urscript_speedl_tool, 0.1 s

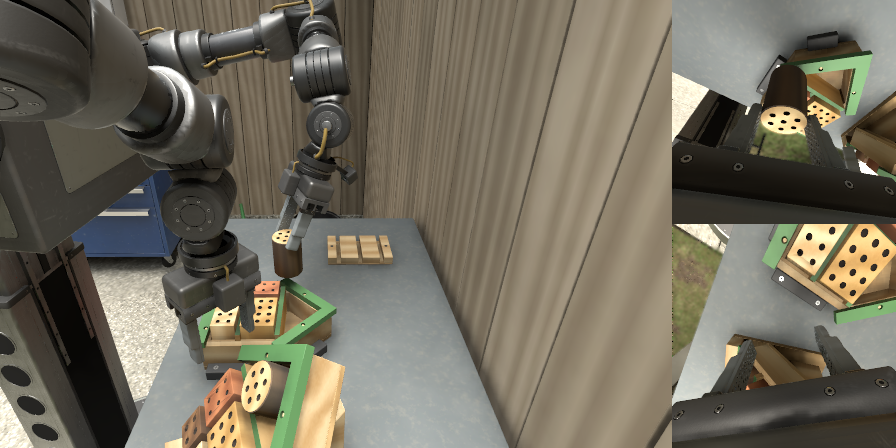R -149 410 421, 0 100 0, 68 0 73, 70. L -80 373 636, -36 92 -15, 39 0 -92, 52. Base. Camera 1392, 1 48 88, 100 -1 0

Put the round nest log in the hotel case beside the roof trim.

speedl(in_tool([0.000, 0.000, 0.000, 0.00, 0.00, 0.00]), a=5) # right
rq_move(92) # right
speedl(in_tool([-0.040, 0.225, 0.006, -0.19, -0.03, -0.41]), a=5) # left
rq_move(157) # left
set_base([0.000, 0.000, 0.00])
